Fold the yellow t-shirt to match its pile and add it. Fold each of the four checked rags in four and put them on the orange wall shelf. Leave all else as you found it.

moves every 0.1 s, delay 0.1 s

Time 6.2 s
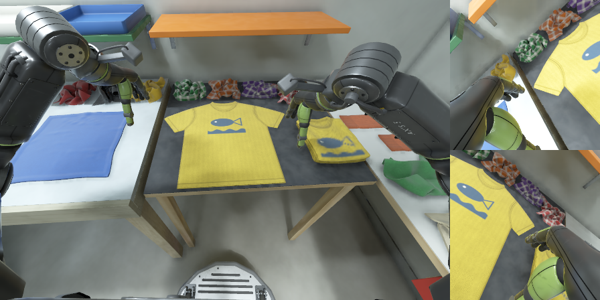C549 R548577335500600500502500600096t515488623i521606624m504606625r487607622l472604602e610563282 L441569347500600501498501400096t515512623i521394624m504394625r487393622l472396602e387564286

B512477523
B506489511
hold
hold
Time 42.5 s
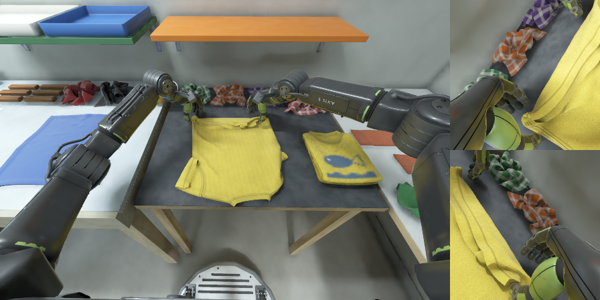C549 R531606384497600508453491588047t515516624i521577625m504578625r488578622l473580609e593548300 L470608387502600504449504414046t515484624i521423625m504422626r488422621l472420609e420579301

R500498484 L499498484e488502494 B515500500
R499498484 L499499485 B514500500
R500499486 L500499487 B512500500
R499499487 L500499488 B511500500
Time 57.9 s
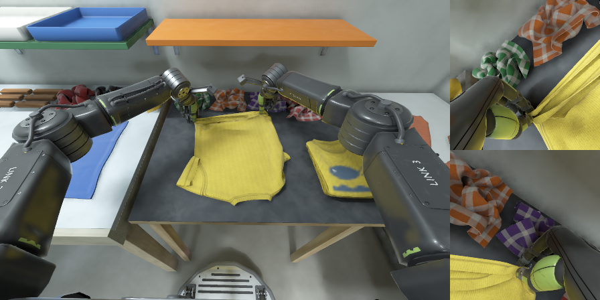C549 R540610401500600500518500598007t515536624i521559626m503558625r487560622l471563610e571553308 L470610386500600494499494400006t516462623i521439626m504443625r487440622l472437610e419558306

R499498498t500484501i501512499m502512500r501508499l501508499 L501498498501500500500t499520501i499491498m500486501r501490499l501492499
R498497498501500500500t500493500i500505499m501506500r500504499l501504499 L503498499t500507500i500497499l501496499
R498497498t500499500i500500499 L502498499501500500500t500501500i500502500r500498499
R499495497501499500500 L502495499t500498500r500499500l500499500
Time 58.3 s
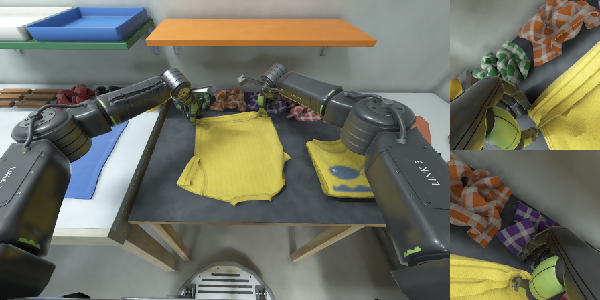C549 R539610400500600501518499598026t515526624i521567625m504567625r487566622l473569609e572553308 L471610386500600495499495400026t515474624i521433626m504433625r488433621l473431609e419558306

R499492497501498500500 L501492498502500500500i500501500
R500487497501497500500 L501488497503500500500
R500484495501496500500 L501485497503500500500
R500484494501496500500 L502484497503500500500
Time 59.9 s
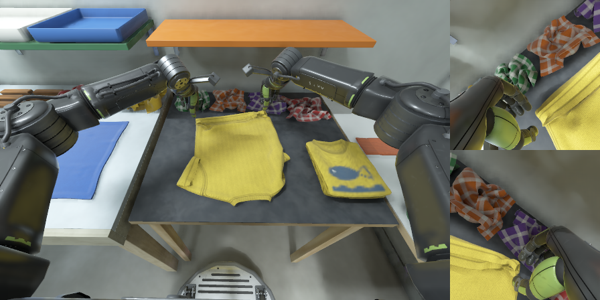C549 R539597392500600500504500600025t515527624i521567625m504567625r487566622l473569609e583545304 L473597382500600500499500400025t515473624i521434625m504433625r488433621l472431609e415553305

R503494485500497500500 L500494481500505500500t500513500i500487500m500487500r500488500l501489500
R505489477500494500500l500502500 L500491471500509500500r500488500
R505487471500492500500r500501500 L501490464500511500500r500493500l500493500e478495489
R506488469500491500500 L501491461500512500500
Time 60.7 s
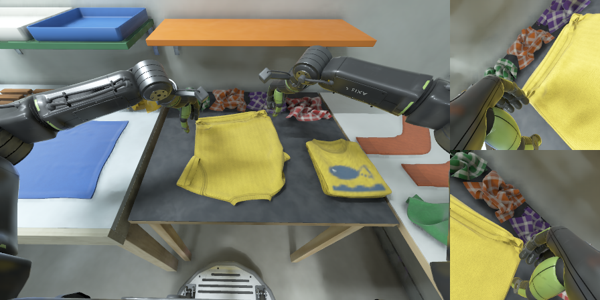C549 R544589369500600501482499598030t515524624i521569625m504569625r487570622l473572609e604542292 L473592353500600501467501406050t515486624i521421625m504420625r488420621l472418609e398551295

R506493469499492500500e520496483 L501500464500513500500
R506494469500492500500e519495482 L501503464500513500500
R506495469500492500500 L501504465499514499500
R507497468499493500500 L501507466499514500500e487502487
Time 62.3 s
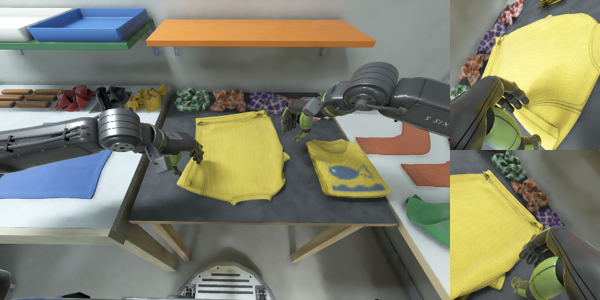C549 R550587340500600500459500591030t515524624i521569625m504569625r487570622l473572609e623542272 L475601321500600500429500430050t515486624i521421625m504420625r488420621l472418609e384555282

R495499494496501505500
R493499492495503508500
R491500490494504510500
R489499487492505512500e503499495
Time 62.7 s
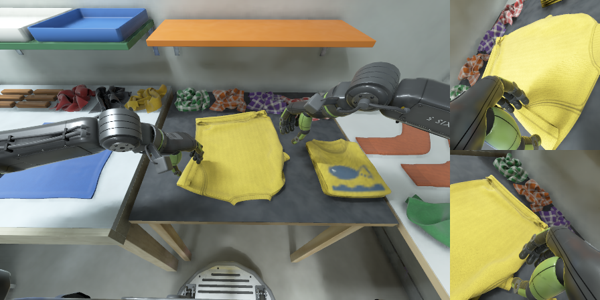C549 R546587336487599492463503593030t515524624i521569625m504569625r487570622l473572609e624543271 L475601321500600500429500430050t515486624i521421625m504420625r488420621l472418609e384555282

R487497485490506515500e503498494
R485494483488507518500e504501493
R484492482485508520500e505502492
R483489482484509522500e505502491
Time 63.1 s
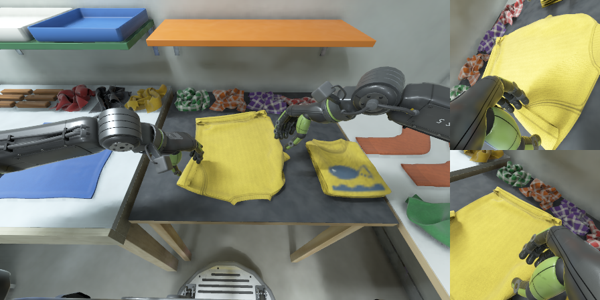C549 R540585330463590478470511595030t515524624i521569625m504569625r487570622l473572609e625542268 L475601321500600500429500430050t515486624i521421625m504420625r488420621l472418609e384555282

R483486483482511523500e505503491
R483481483480513525500e506503489
R484477485478514527500e506505489
R486473488476515528500e506503488
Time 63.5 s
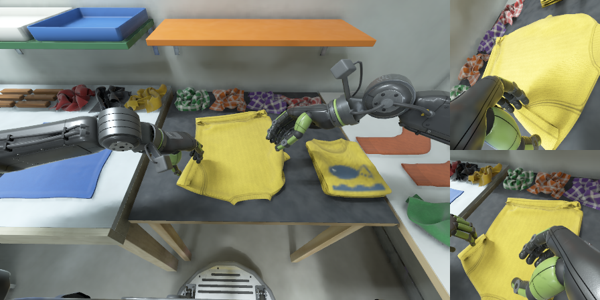C549 R531576322429562466481530594030t515524624i521569625m504569625r487570622l473572609e628544264 L475601321500600500429500430050t515486624i521421625m504420625r488420621l472418609e384555282

R489469491474516529500e506502487
R493466495472517530500e506503486
R497464500470518532500e506505486
R502464505468518533500e506505485
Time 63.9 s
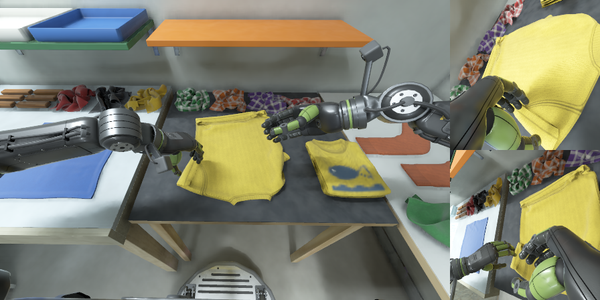C549 R527559321403502476483563576030t515524624i521569625m504569625r487570622l473572609e630546258 L475601321500600500429500430050t515486624i521421625m504420625r488420621l472418609e384555282

R509465510466518533500e506504484
R515467514465519533500e506504483
R521471518464519533500e505504484
R526477521463519534500e504505485
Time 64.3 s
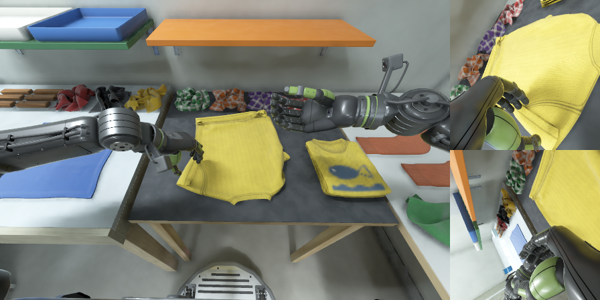C549 R533545328410457511467581548030t515524624i521569625m504569625r487570622l473572609e632547251 L475601321500600500429500430050t515486624i521421625m504420625r488420621l472418609e384555282

R530483524461519535500e503504486
R531489528460519536500e502501490
R531495531459519537500
R529503534457519537500
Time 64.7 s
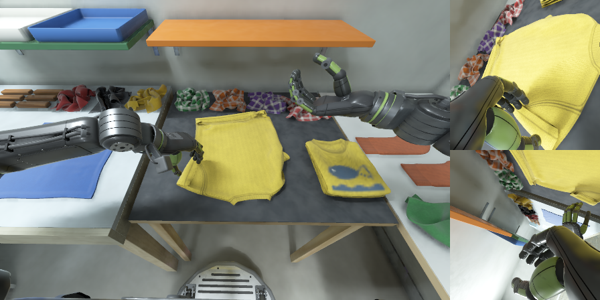C549 R548539343451442565433573514030t515524624i521569625m504569625r487570622l473572609e633548247 L475601321500600500429500430050t515486624i521421625m504420625r488420621l472418609e384555282

R525512533456519538500
R519520529455519538500
R514529523455518537500
R509533514456518535500
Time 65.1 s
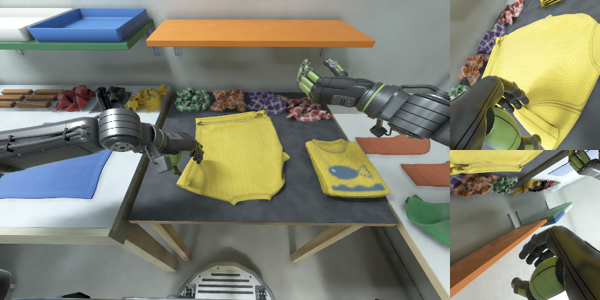C549 R559550358497486599404529502030t515524624i521569625m504569625r487570622l473572609e632547252 L475601321500600500429500430050t515486624i521421625m504420625r488420621l472418609e384555282

R504536505456517533500
R499537497458517530500
R496536489460516527500
R494534483462515523500
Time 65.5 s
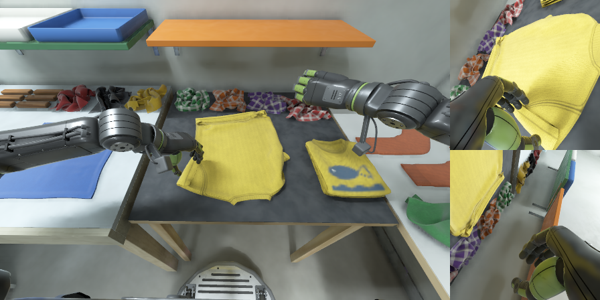C549 R560569357514550585403491521030t515524624i521569625m504569625r487570622l473572609e630547258 L475601321500600500429500430050t515486624i521421625m504420625r488420621l472418609e384555282

R493530478464514520500e496504510
R492526475466514517500e497504508
R492523473469512514500
R492518474472510511500
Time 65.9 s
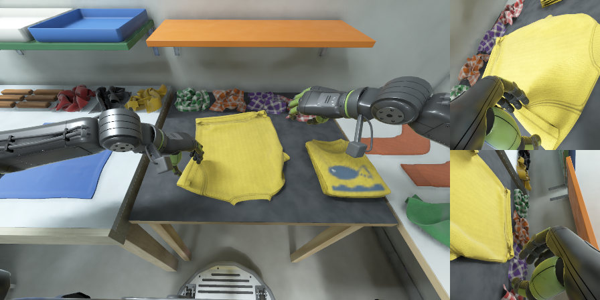C549 R557584344509591542414485550030t515524624i521569625m504569625r487570622l473572609e629548261 L475601321500600500429500430050t515486624i521421625m504420625r488420621l472418609e384555282

R493514474475509509500
R493510476478508507500
R494507479481506505500
R495504482485505504500
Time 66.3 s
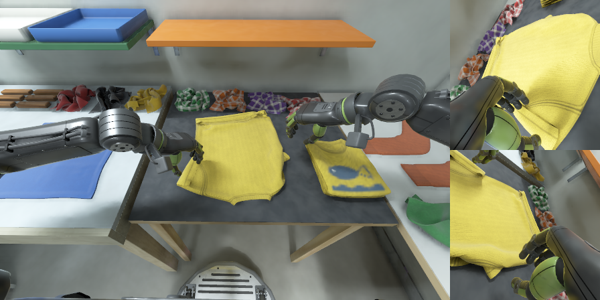C549 R554589333502599511422495562030t515524624i521569625m504569625r487570622l473572609e628548263 L475601321500600500429500430050t515486624i521421625m504420625r488420621l472418609e384555282

R496503486488504503500
R497502489492503502500
R498500493495501501500
hold
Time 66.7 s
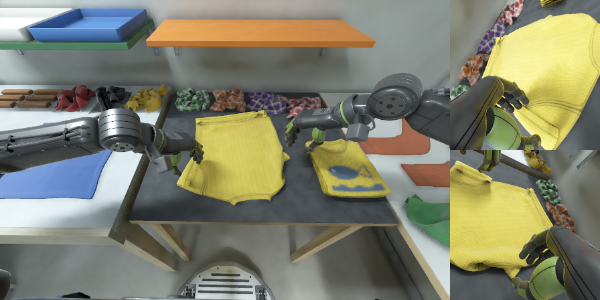C549 R553590329500600500424500565030t515524624i521569625m504569625r487570622l473572609e628548263 L475601321500600500429500430050t515486624i521421625m504420625r488420621l472418609e384555282

hold
hold
hold
L500503499
L501507498
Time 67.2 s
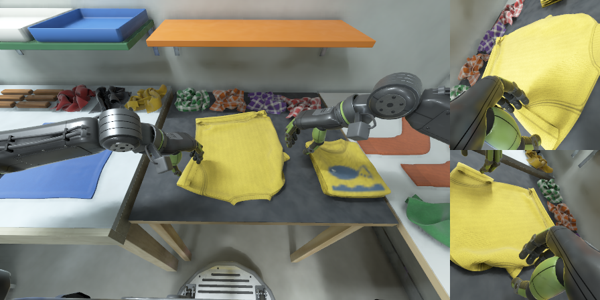C549 R553589329500600500424500565030t515524624i521569625m504569625r487570622l473572609e628547263 L475602321500600500429500430050t515486624i521421625m504420625r488420621l472418609e384555282

L501512498
L502514498
L501513498
L501511498
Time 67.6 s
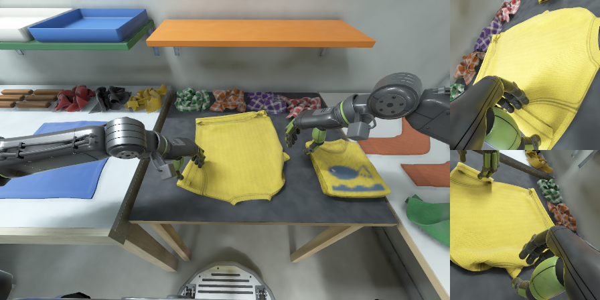C549 R553589329500600500424500565030t515524624i521569625m504569625r487570622l473572609e628547263 L476607320500600500429500430050t515486624i521421625m504420625r488420621l472418609e385558282

L500510499
L500508499
L499507499
L500505499
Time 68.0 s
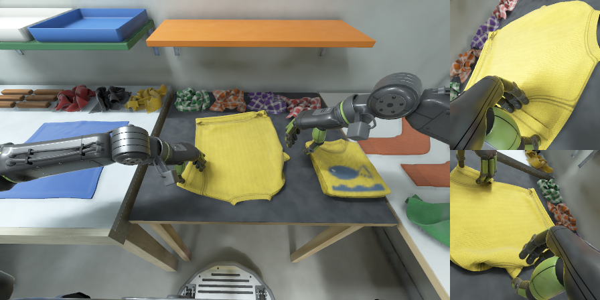C549 R553589329500600500424500565030t515524624i521569625m504569625r487570622l473572609e628547263 L476612320500600500429500430050t515486624i521421625m504420625r488420621l472418609e385560282

L500503500
L499502499
L499502499m501500500
hold
Lt500499501
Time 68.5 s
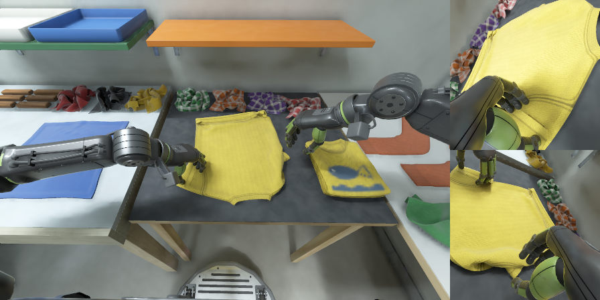C549 R553589329500600500424500565030t515524624i521569625m504569625r487570622l473572609e628548264 L476612321500600500429500430050t515486624i521421625m504421625r488420621l472418609e385561282

Lm500500501
hold
L497502497
L494502495500501500500
L492502493
L490502491t500501500
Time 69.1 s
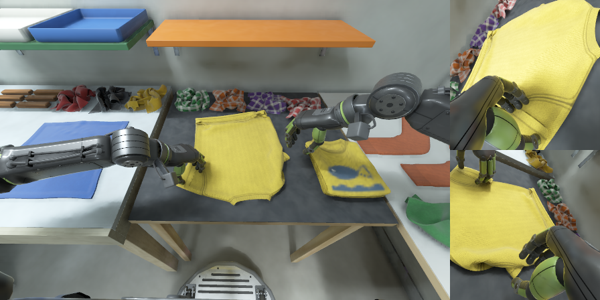C549 R553590329500600500424500565030t515524624i521569625m504569625r487570622l473572609e628548264 L474612319499600501428500430048t515484625i521421625m504420626r488420621l472418609e383560280

L488502490500501499500t500502500
L488502489
L488502490t500503500
L488502490t500504500
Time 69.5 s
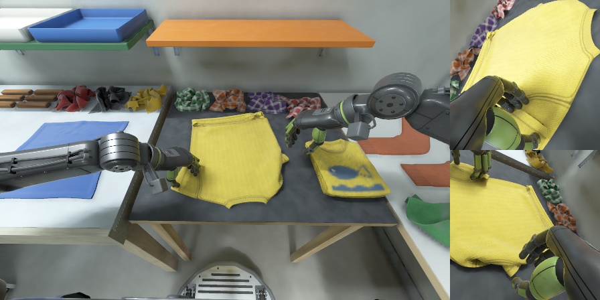C549 R553589329500600500424500565030t515524624i521569625m504569625r487570622l473572609e628548264 L470612316500600501428501431047t515483625i521421625m504420626r488420621l472418609e379560275

L488502490499501500500m500501499
L488502490t500504500
L489502490500501500500t500504500
L489502490
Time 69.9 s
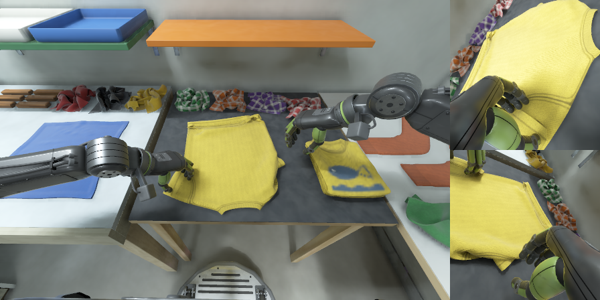C549 R553589329500600500424500565030t515524624i521569625m504569625r487570622l473572609e628548264 L465612312500600501427500432049t515485624i521421625m504421625r488420621l472418609e376558269

L491502491
L493502493
L495502496
Lt501503500
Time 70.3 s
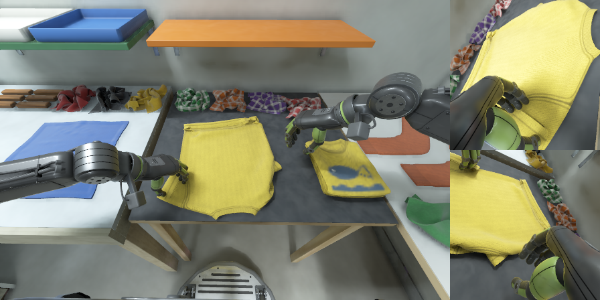C549 R553589329500600500424500565030t515524624i521569625m504569625r487570622l473572609e628548264 L463612310500600501426500432050t515486624i521421625m504421625r488420621l472418609e374558265

Lm499500500
Lm499499501
L499501499
L499498499
L499494499
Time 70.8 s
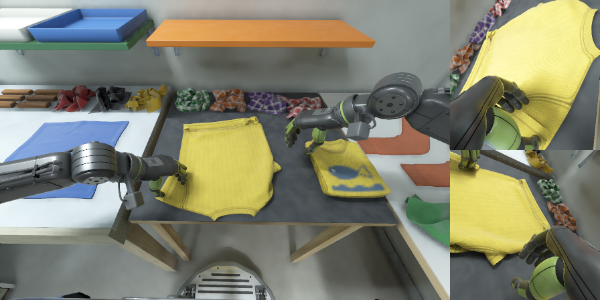C549 R553589329500600500424500565030t515524624i521569625m504569625r487570622l473572609e628548264 L463611310500600500426500432052t515487624i521421625m503420626r488420621l472418609e374558265

L499491500m501500500
L500490500500501500500t500500501
Lt500498500
L500497499500500500500
